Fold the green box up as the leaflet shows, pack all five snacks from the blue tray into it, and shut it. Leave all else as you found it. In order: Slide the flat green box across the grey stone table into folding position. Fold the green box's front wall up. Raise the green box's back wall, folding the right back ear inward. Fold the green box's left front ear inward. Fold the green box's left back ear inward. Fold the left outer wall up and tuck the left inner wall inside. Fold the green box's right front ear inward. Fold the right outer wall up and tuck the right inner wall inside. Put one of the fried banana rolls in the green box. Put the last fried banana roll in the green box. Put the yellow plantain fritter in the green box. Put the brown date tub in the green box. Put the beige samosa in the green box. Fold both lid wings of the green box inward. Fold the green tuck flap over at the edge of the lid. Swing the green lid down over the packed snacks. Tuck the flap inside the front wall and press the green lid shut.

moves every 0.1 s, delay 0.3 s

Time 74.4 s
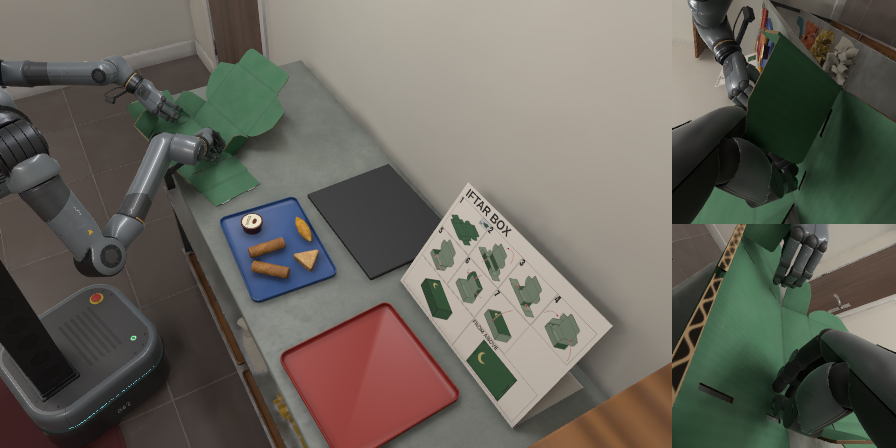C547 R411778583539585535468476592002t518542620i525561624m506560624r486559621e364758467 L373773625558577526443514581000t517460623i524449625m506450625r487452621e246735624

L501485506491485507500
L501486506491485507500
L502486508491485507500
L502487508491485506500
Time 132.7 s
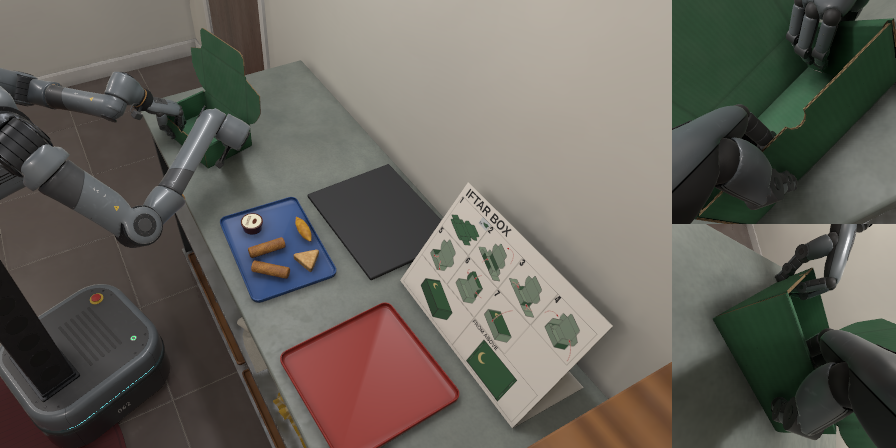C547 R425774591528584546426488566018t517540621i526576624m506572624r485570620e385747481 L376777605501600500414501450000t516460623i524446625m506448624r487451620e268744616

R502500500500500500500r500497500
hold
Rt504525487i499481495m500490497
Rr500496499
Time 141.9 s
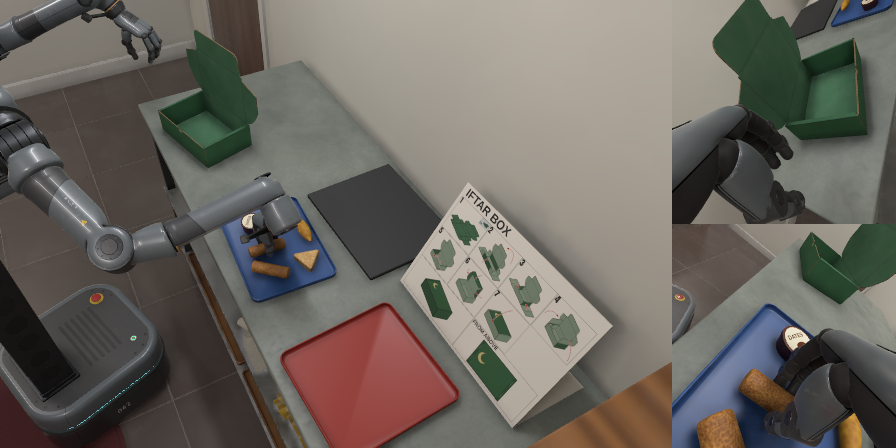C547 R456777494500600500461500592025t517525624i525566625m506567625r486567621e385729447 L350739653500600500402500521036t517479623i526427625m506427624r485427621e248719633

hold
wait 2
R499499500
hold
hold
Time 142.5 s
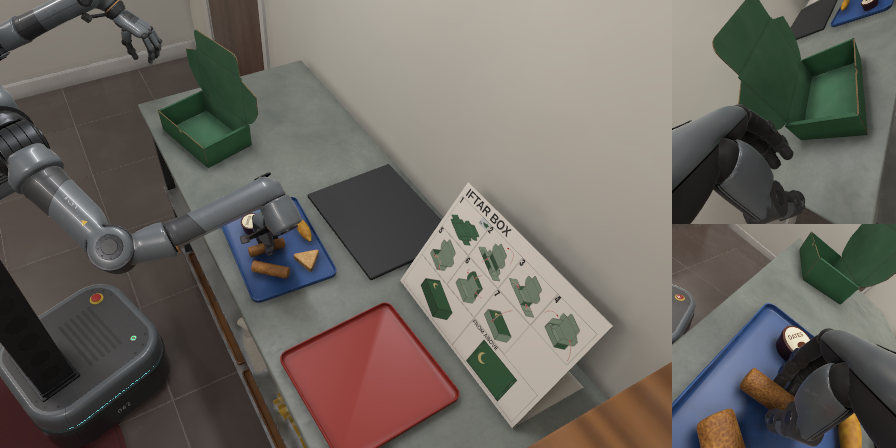C547 R456777494500600500461500592022t517527623i525565625m506566625r486566621e385729447 L350739653500600500402500521036t517479623i526427625m506427624r485427621e248719633

hold
R500485500
R500468501500501500500
R498456505501502500500
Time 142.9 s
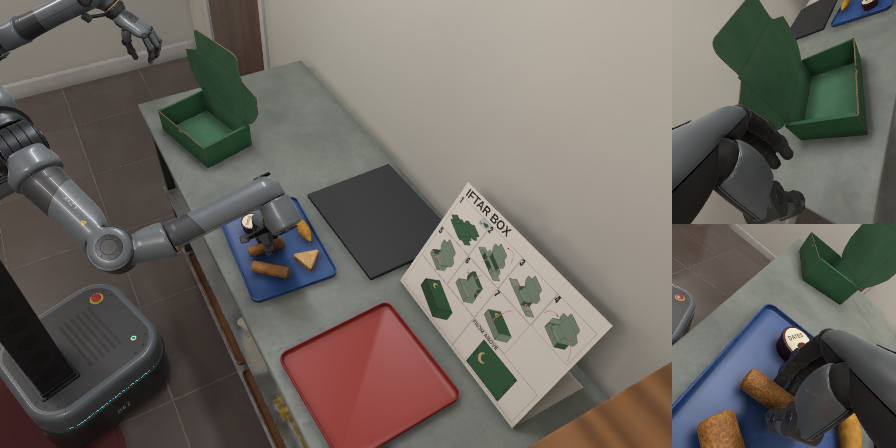C547 R456776494500600500461500592022t517527623i525565625m506566625r486566621e385729447 L350739653500600500402500521036t517479623i526427625m506427624r485427621e248719633

R494454512501504500500
R488467528502509499500
R483483543504514499500
R480492549506516499500e487513496
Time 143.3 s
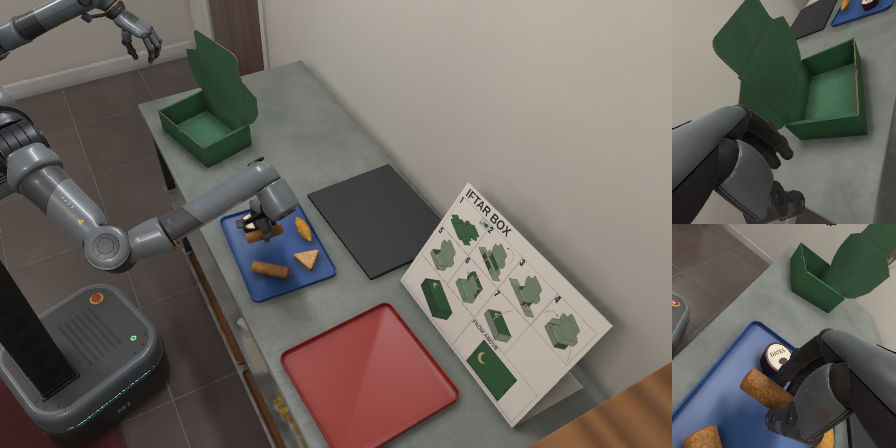C547 R455760496500600501464499593022t517527623i525565625m506566625r486566621e385725444 L350739653500600500402500521036t517479623i526427625m506427624r485427621e248719633

R480494550506516499500
R479496550506516499500
R479496550506516499500
R479496551505517498500
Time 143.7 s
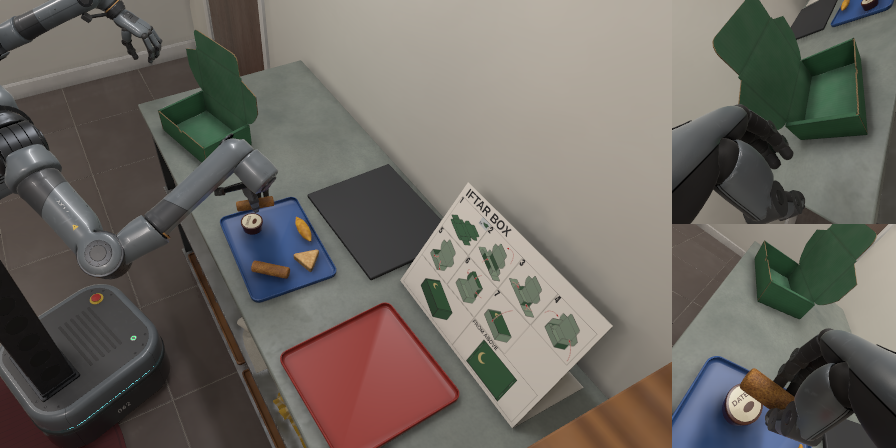C547 R447754516503600507485493599022t517527623i525565625m506565625r486566621e380729443 L351739653500600500402500521036t517479623i526427625m506427624r485427621e248719633

R479496551505517498500
R479496551506516498500
R479496551506516498500t500505499r500499500
R479495551506517498500
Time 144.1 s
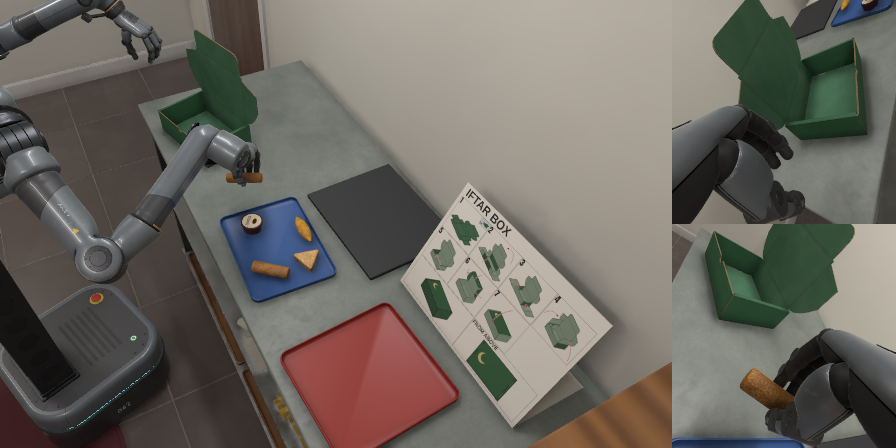C547 R438752538507599513510487599022t517527623i525565625m506565625r486566621e378734445 L350739653500600500402500521036t517479623i526427625m506427624r485427621e248719633

R479495551506517498500
R478495552506516498500
R477496551506515498500e501524542
R473498549505513498500
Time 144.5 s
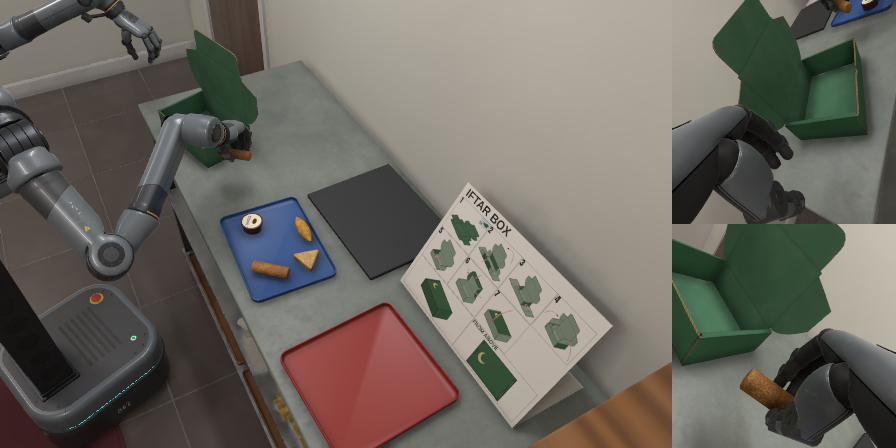C547 R429750560512598518533479592022t517527623i525565625m506565625r486565621e379740453 L350739653500600500402500521036t517479623i526427625m506427624r485427621e248719633

R469500546504511499500
R466501545504510499500
R465502543503509499500
R465502543503509499500
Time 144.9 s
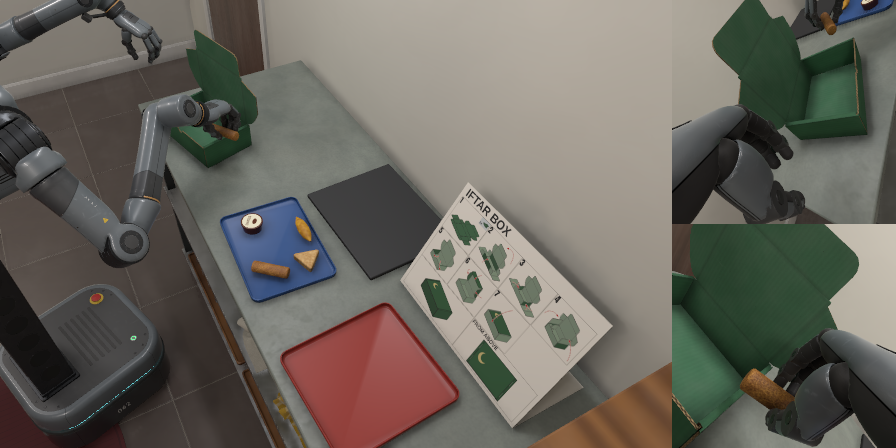C547 R417749581517596521551473582022t517527623i525565625m506565625r486565621e379750472 L351739653500600500402500521036t517479623i526427625m506427624r485427621e248719633

R465502543503509499500
R465502543503509499500
R467504541503508499500
R475514539502507499500
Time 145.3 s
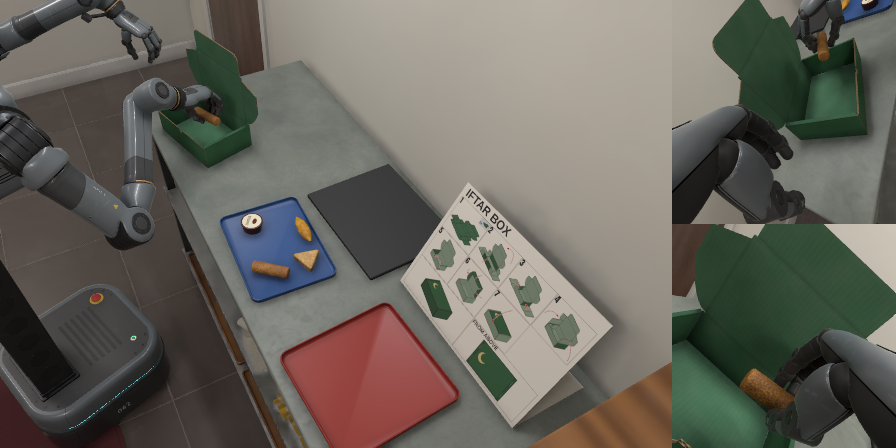C547 R402750600521595523561469572022t517527623i525565625m506565625r486565621e375755491 L350739653500600500402500521036t517479623i526427625m506427624r485427621e248719633

R486526535502505499500e491499525
R500538527e496500511
R512546519501501500500e498501502
R518550515e498500500
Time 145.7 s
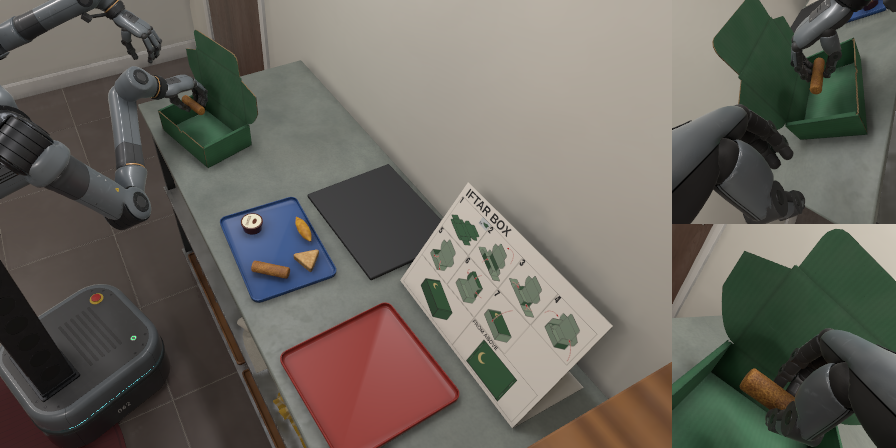C547 R392757617525594523568466564022t517527623i525565625m506565625r486565621e370755507 L350739653501600500402500521036t517479623i526427625m506427624r485427621e248719633

R517546513e499499501
R510524506
R503502500
R501500497t500503500i500494498r500498499
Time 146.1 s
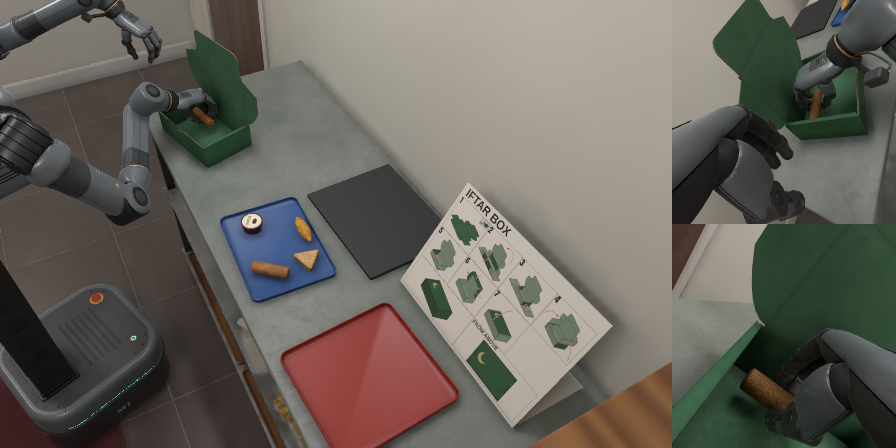C547 R397776625526594523569466563022t517527623i525565625m506565625r486565621e369755509 L351739653501600500402500521036t517479623i526427625m506427624r485427621e248719633

hold
hold
R501501499
Ri500497499r500499500
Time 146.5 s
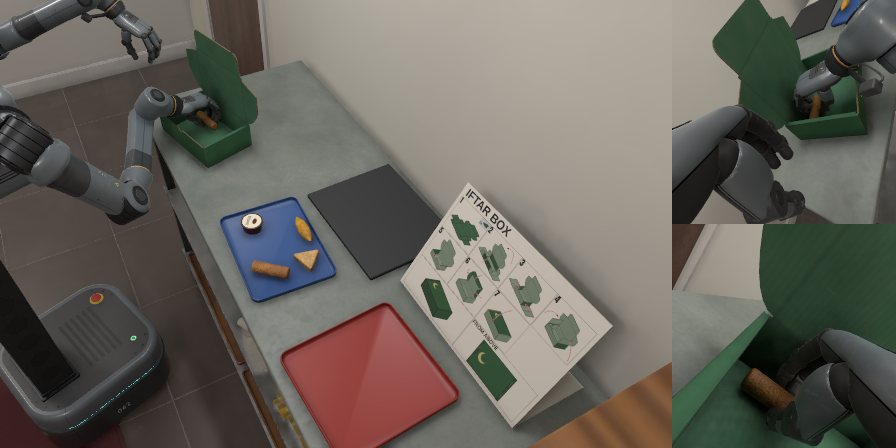C547 R398776625525594524569465563021t517527623i525565624m506565624r486565621e369755509 L351739653500600500402500521036t517479623i526427625m506427624r485427621e248719633

Rt500501500i500499500m500499500r500500501
Rt500499500i500501500m500501500r500501500
Ri500501500m500502500r500502500
Rt500498500i500502500m500502500r500502499
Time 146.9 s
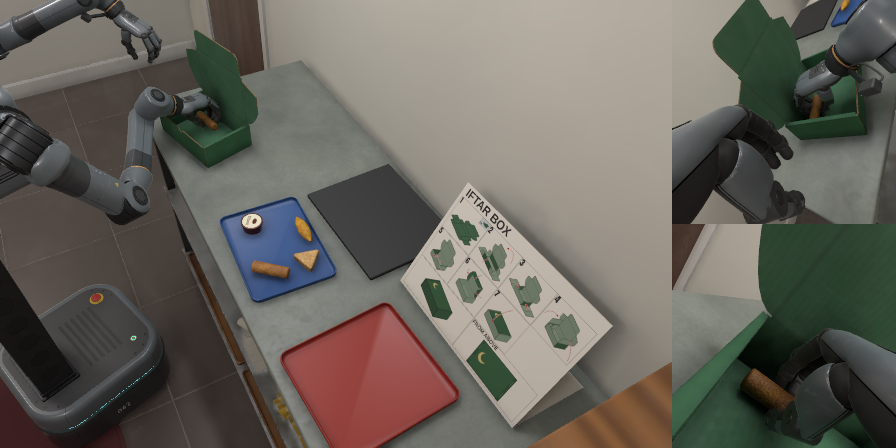C547 R398776625525594524569465563022t517527624i525565624m506565624r486565621e369755509 L350739653501600500402501521036t517479623i526427625m506427624r485427621e248719633

Rt500497500i500502500m500503500r500503500
Rt500492500i501505500m500507500r499506500
Rt500490501i501507500m500508500r499507500
Rt499489501i500505500m500509500
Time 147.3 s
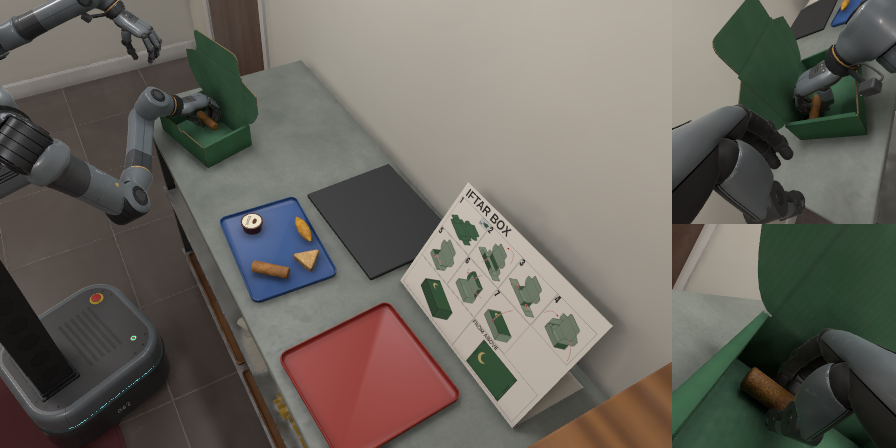C547 R398776625525594523569465563024t517527623i525568625m506567625r486567621e369755508 L350739653501600500402501521036t517479623i526427625m506427624r485427621e248719633

Rt499488501i500502500
Rt499488501m500506500
Rt499488501
R501503500t499488501
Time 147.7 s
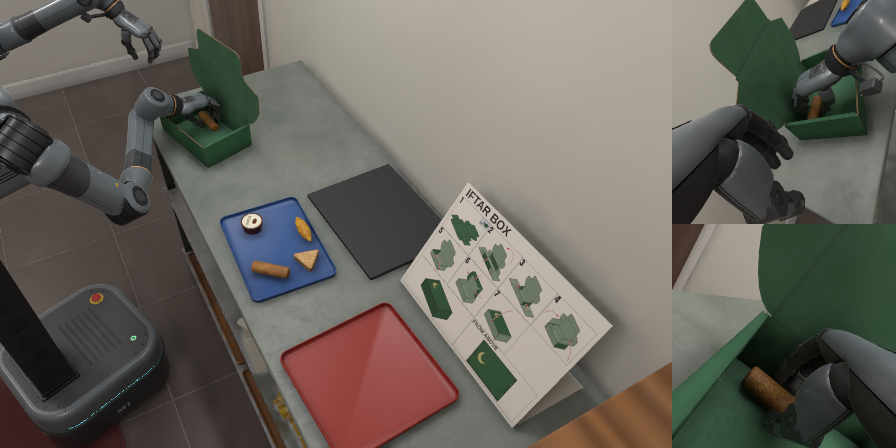C547 R398776625526594524569465563034t517524623i526574625m506574624r485574621e369755508 L350739653501600500402501521036t517479623i526427625m506427624r485427621e248719633

R503509502t499487500
R503510502
R496495496t499487501
R489474489
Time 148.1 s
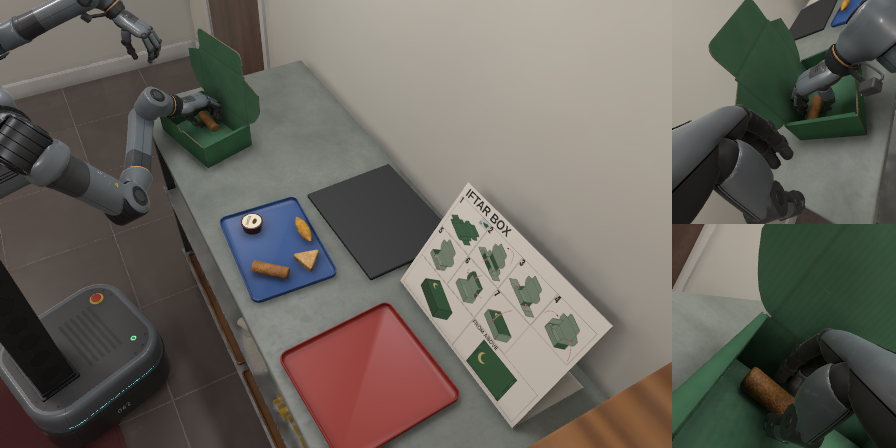C547 R398776625526594524569465563036t517522623i526574625m506574624r485574621e369755508 L350739652501600500402501521036t517479623i526427625m506427624r485427621e248719633

R485456486t500500501i500499499m500501500
R484449482t501508500i500498500m500498500e504498499
R492454476499499500500i500499500m500499500r500501500
R503462470498498501500t500502499i500504500m500501500r500503500
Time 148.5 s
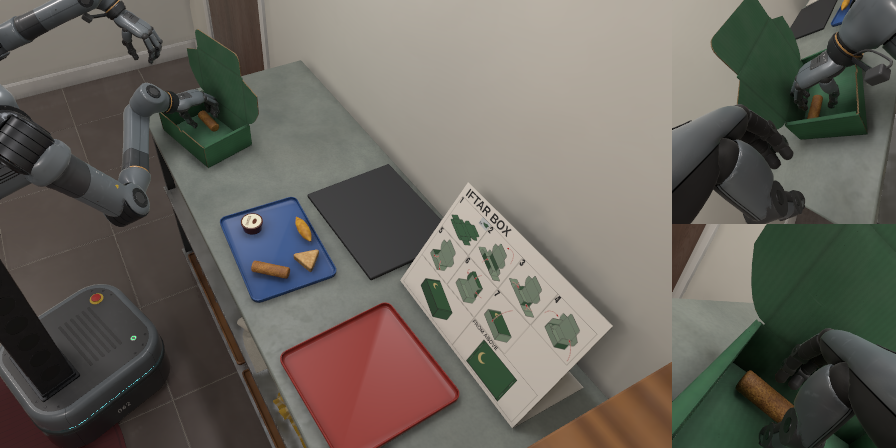C547 R394767621525594523569466563049t516511624i526574624m506578624r485574621e368756507 L351739653500600500402500521036t517479623i526427625m506427624r485427621e248719633

R518478464498496501500t500498500i501506500m500502500r500505500
R530490459497496501500t500497500m500502500
R534495458497496502500
R534496458497495502500e512495461
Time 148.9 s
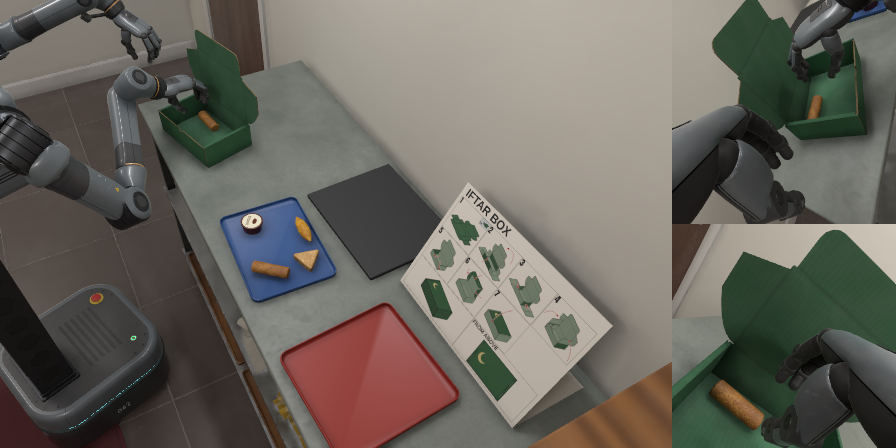C547 R395751609524594523567467566044t517517623i526576624m506578624r485577621e372756501 L350739653501600500402501521036t517479623i526427625m506427624r485427621e247719633

R534497458497495502500e511493460
R534497458497496502500e508492461
R533498457497496502500
R531499457497495501500
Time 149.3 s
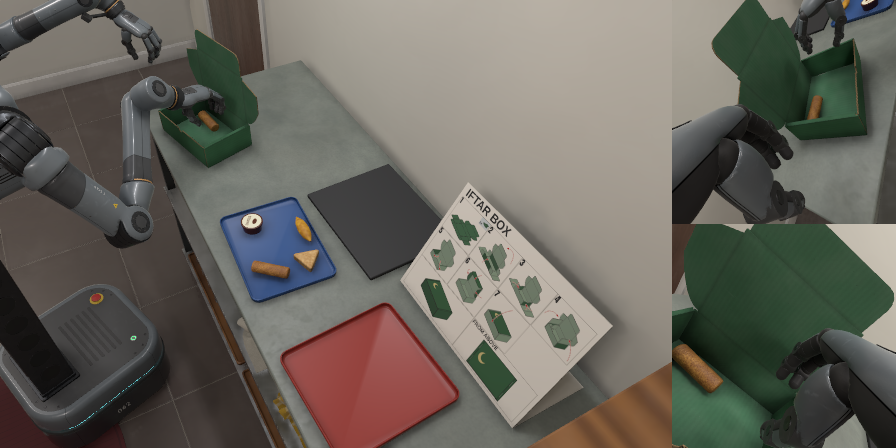C547 R410750591520596520563472572047t517515624i526579625m506579624r485579621e376754484 L350739653501600500402501521036t517479623i526427625m506427624r485427621e248719633

R528500454497495502500
R524502453497496502500
R521504451497495502500
R519505450497495502500
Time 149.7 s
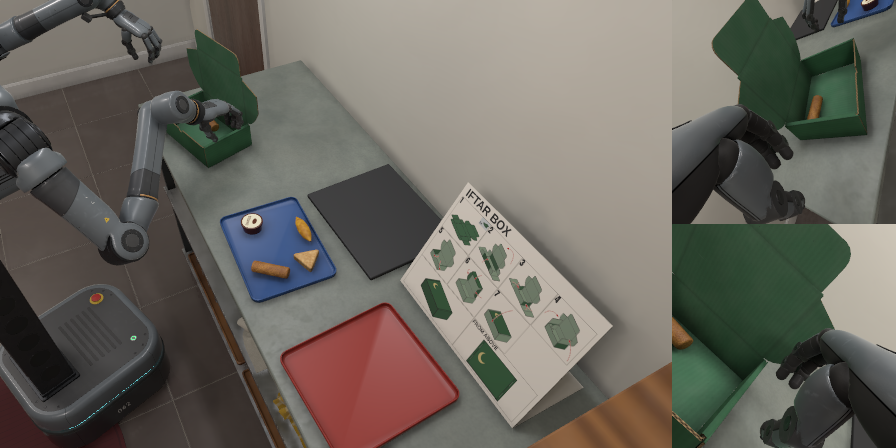C547 R423749571516597518558476578047t517515624i526579625m506579624r485579621e377750467 L350739653501600500402501521036t517479623i526427625m506427624r485427621e248719633

R518505450496495502500
R518505450496495502500
R519505450496495502500
R519506450497495502500
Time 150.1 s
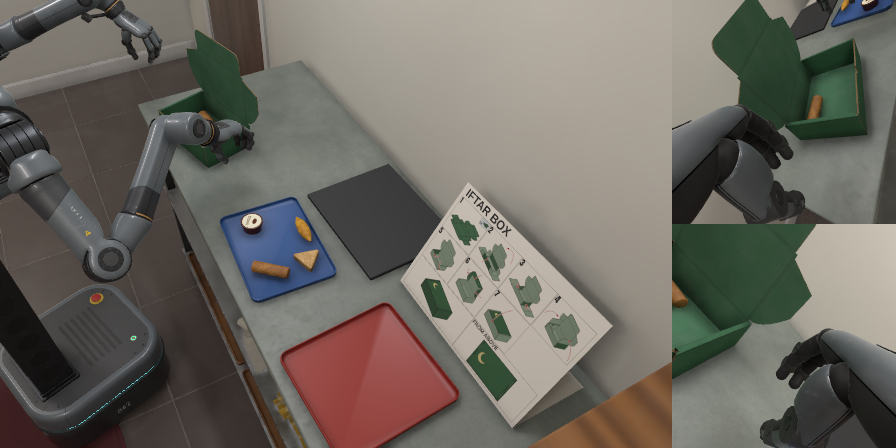C547 R432751550512598515553481583047t517515624i526579625m506579624r485579621e373745451 L350739653501600500402501521036t517479623i526427625m506427624r485427621e248719633

R518505450497495502500
R519505449496495503500
R519505451496495503500
R518505451496495502500
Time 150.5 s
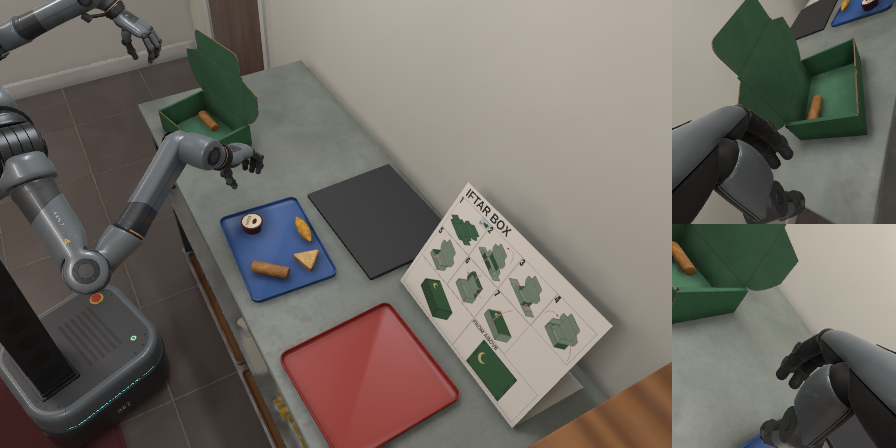C547 R440754527509599511546486588047t517515624i526579625m506579624r485579621e367740440 L350739653501600500402501521036t517479623i526427625m506427624r485427621e248719633

R518505450496495502500
R519505449497495502500
R519505450497495502500
R518505450496494503500
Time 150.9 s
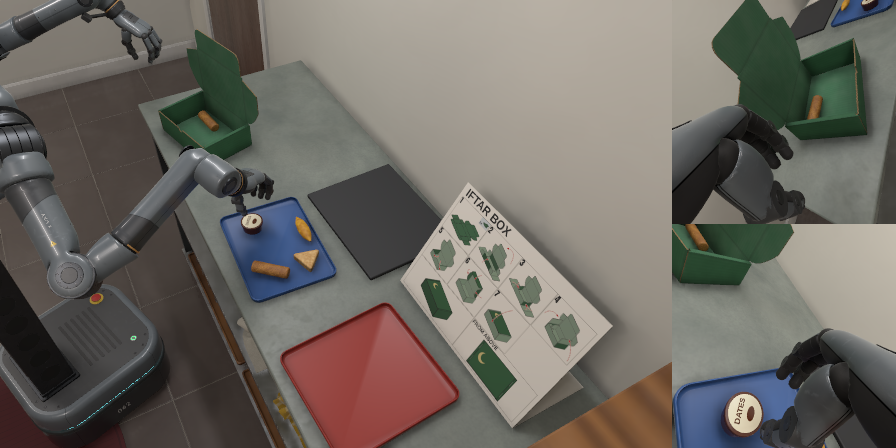C547 R448756506505600507540492591047t517515624i526579625m506579624r485579621e366735435 L350739653501600500402501521036t517479623i526427625m506427624r485427621e248719633

R518505450496494503500
R517504454496495502500
R511503471
R504501490
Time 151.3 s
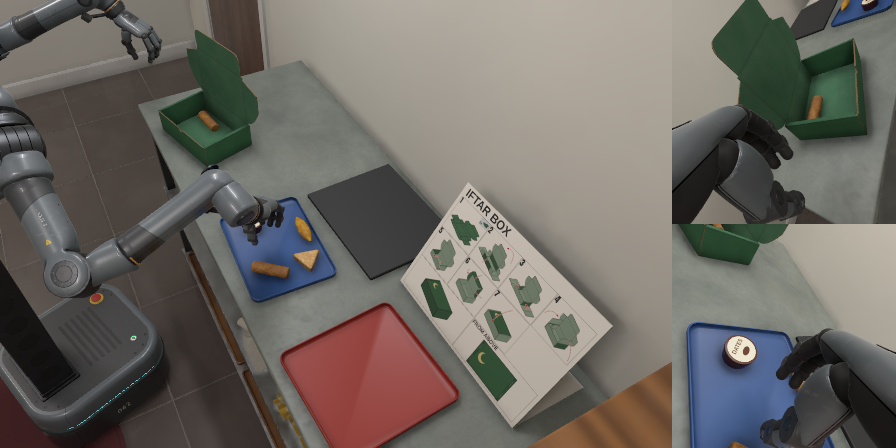C547 R456758484501600503532497595047t517515624i526579625m506579624r485579621e368731433 L350739653501600500402501521036t517479623i526427625m506427624r485427621e248719633

hold
R499499501
hold
hold
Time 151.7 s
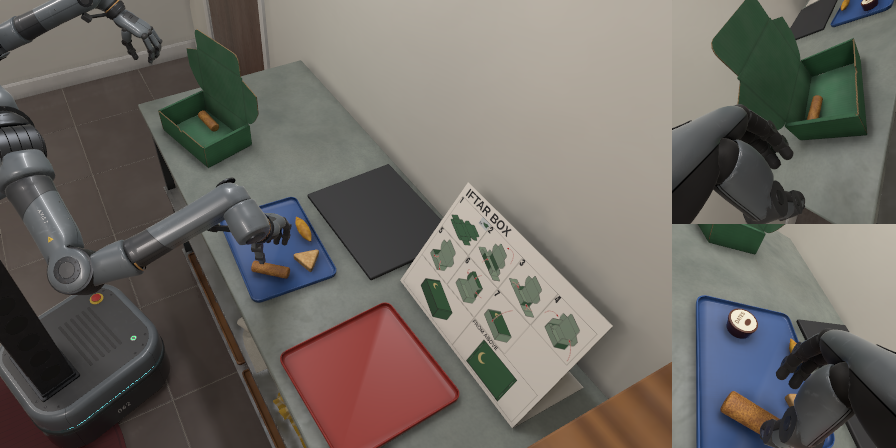C547 R459759476500600501529499596047t517515624i526579625m506579624r485579621e370729433 L350739653501600500402500521036t517479623i526427625m506427624r485427621e248719633

R502522499500498500500
R503541499500496500500
R502542500
R500531500
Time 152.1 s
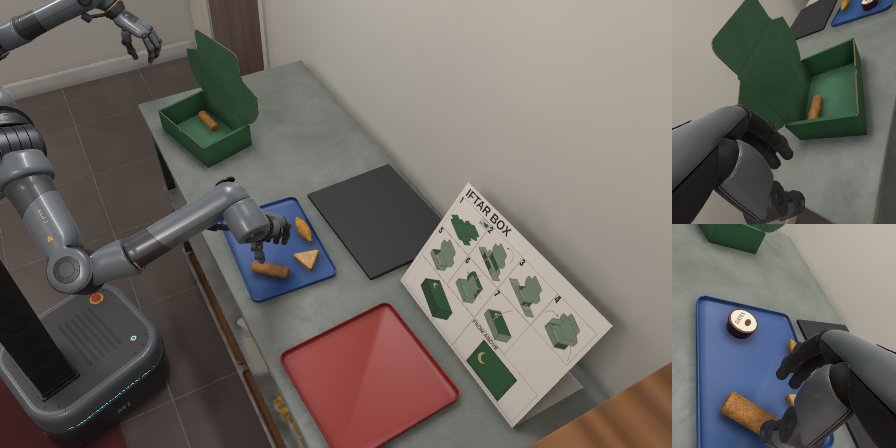C547 R459762476500600500528500596047t517515624i526579625m506579624r485579621e370730434 L350739653501600500402501521036t517479623i526427625m506427624r485427621e248719633

R499517500
R499505500
hold
Rt500504500i500498500m500497500r500497500
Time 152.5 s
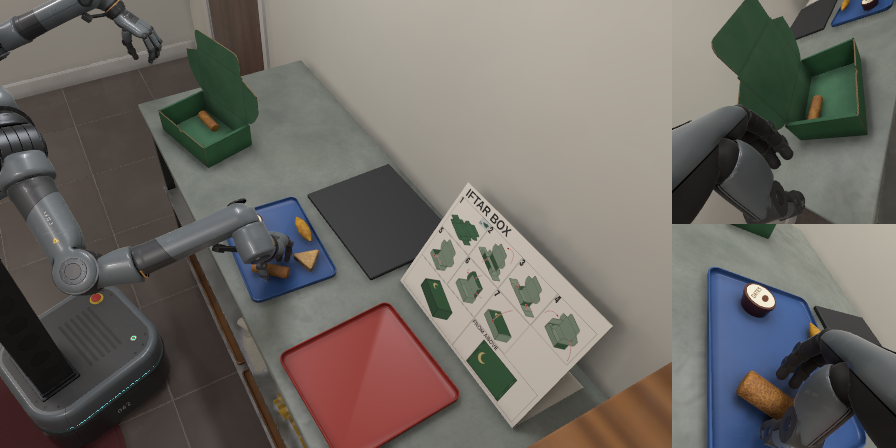C547 R460776476500600500526500596047t517515624i526579625m506579624r485579621e370734436 L351739653500600500402500521036t517479623i526427625m506427624r485427621e248719633

Rt500506500i500495500m500495500r500495500
hold
Rt500505500i500495500m500495500r500496500
Rt500504500i500495500m500495500r500496500
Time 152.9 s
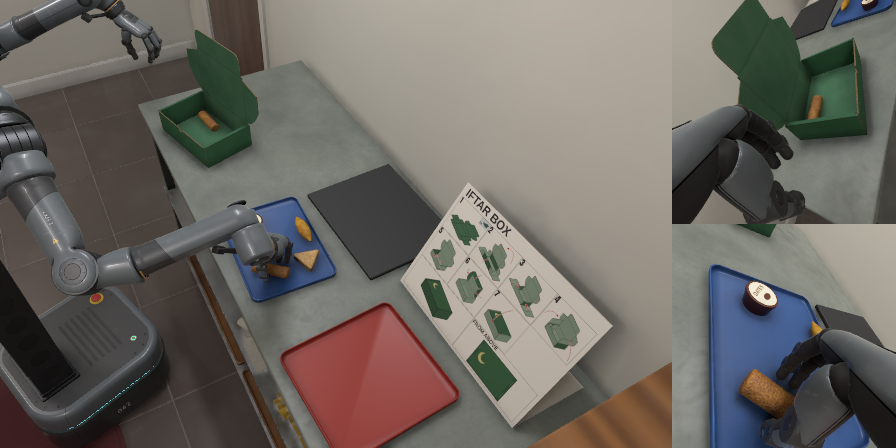C547 R460777476500600500526500596042t517518624i526577625m506576624r485577621e369734436 L351739653500600500402500521036t517479623i526427625m506427624r485427621e248719633

Rt500504500i500496500m500495500r500496500
Rt500504500i500496500m500495500r500496500
Rt500504500i500496500m500495500r500496500
Rt499500500i500496500m500498500r500496500
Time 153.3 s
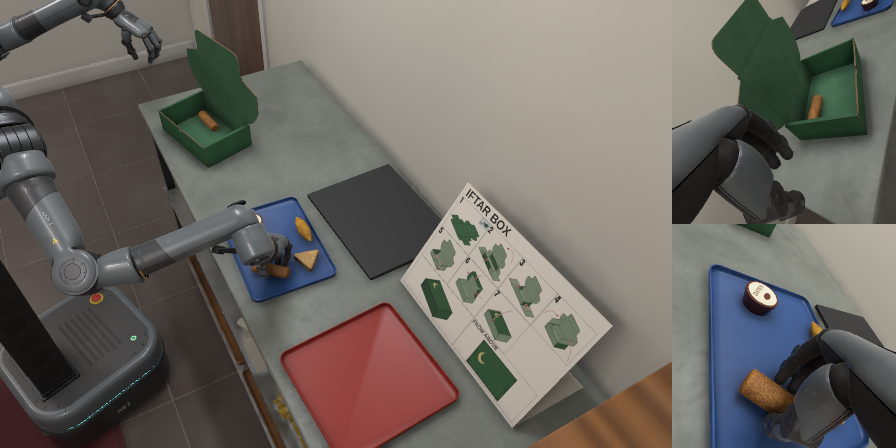C547 R460776476500600500526500596031t517523624i526570625m506570624r485571621e369734436 L350739653500600500402500521036t517479623i526427625m506427624r485427621e248719633

Rt500501500i500501500r500495500
Rt500505499i500499500r500495500
Rt501509498i500497499m500498499r500500501
Rt500508498r500499500
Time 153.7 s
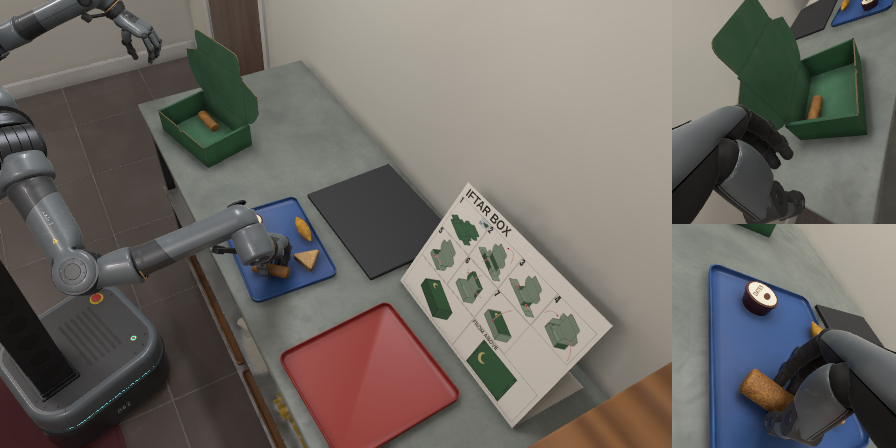C547 R460776476500600500526500596027t517524624i525567625m506567625r486567621e369734436 L350739653501600500402500521036t517479623i526427625m506427624r485427621e248719633

Ri500496499m500498499r500498499
Rr500497499
Rm500498500
Rr500499500
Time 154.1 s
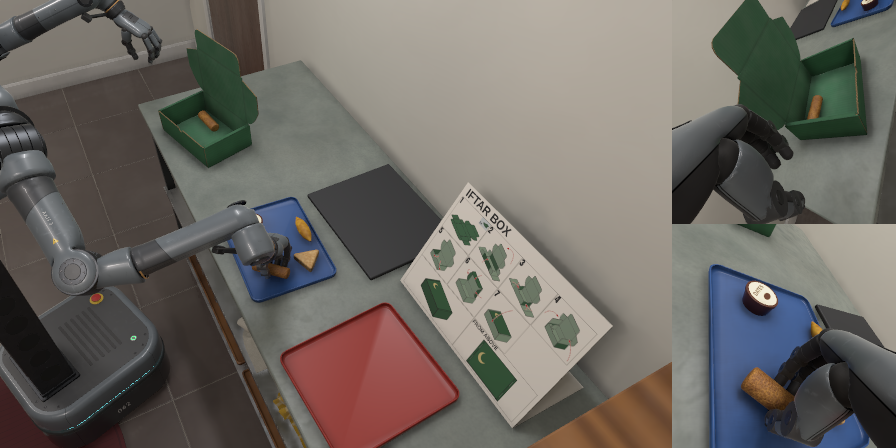C547 R460776476500600500526500596024t517527623i525567624m506567624r486566621e369734436 L350739653500600500402500521036t517479623i526427625m506427624r485427621e248719633

Rt500505499r500499500
hold
R500497500
R500485500
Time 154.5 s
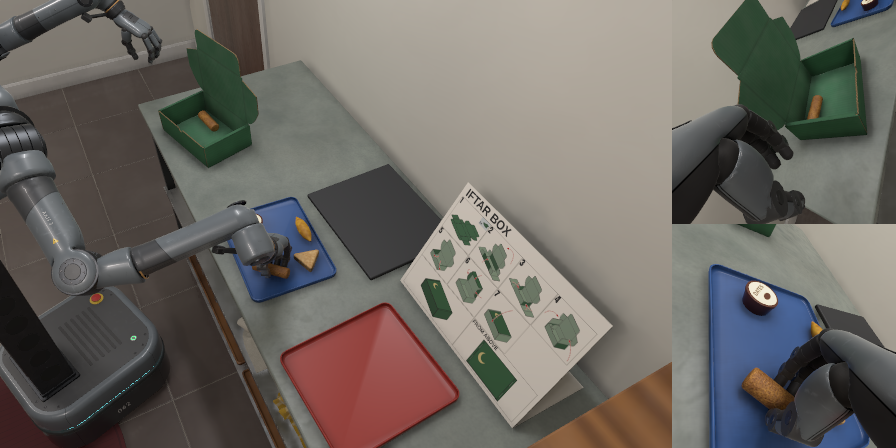C547 R460777476500600500526500596023t517527623i525567624m506566624r486565621e369734436 L350739653500600500402500521036t517479623i526427625m506427624r485427621e248719633

R500471501
R498459505
R495456512501501500500
R490467526502503499500
